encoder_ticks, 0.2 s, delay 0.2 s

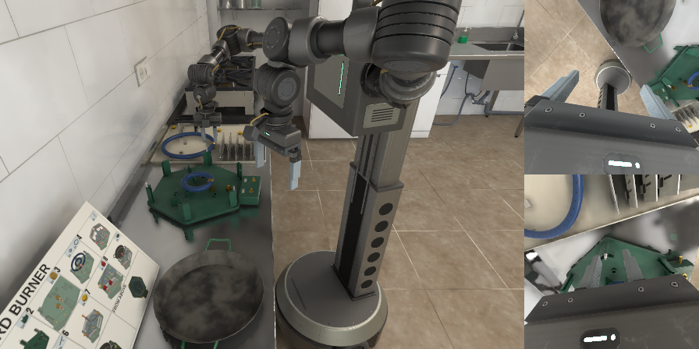R joints 87 48 -110 100 -68 -5 71, 491 -362 146, 0 1 -100, -94 34 0, 38. L joints 131 48 -121 128 -74 22 -172, 418 325 383, 0 0 -100, 38 -93 0, 110. Torso joints 879. Base. Camera 622 927 790, -23 -81 -54, -96 28 -1
3043,2597,797,3188,1271,1990,2856,38,3543,2591,669,3508,1204,2295,94,110,879,0,0,2048

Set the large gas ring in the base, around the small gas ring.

3033,2743,781,3102,1299,2019,2607,38,3543,2591,668,3508,1204,2295,93,110,879,0,0,2048
